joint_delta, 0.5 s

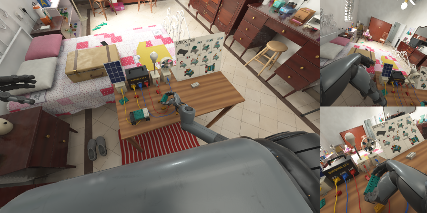R joints -10 36 -37 101 -44 -24 144, 517 -143 90, 50 66 -57, 80 -60 0, 57, tips 17 10 124, 27 83 125, 6 83 124, -14 43 57. L joints -67 85 45 110 -21 30 167, 467 390 395, 24 -77 -59, -95 -30 1, 96, tips 17 13 122, 29 -106 123, 6 -107 125, -18 -107 121. Torso joints 750. Camera 115 -15 708, 49 -11 -86, -22 -97 0

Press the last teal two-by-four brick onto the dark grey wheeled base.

R747611232570741418328485t505544487i498476496m500476494r500500500 L501500499500501500499500t500500500m500500500r500500500
